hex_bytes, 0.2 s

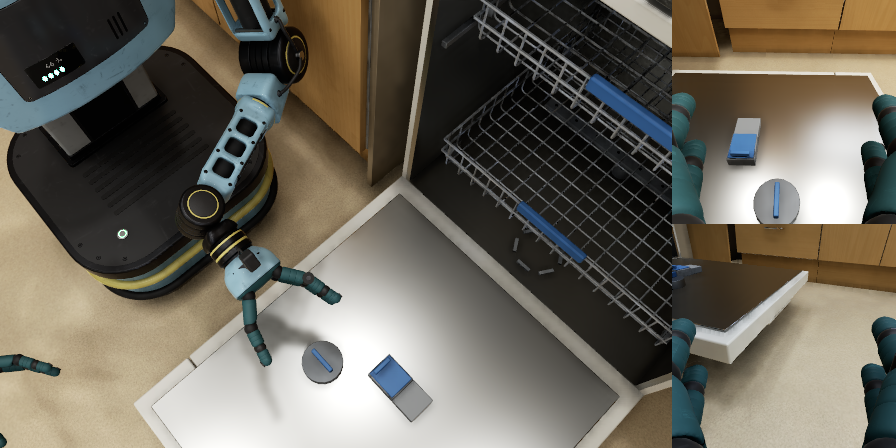R -554 996 127, 87 7 -49, -48 -5 -87, 112, tips 19 -66 131, 19 66 131, -19 66 131, -19 -66 131. L -85 851 216, 65 30 -70, -73 0 -68, 112, tips 19 66 131, 19 -66 131, -19 -66 131, -19 66 131. Camera 1239, -3 91 41, 100 3 0

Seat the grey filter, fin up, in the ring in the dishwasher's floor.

71D7EA806800800800000800800800800800800800800800800800800800800800800800800000800800800800800800800800800800800800
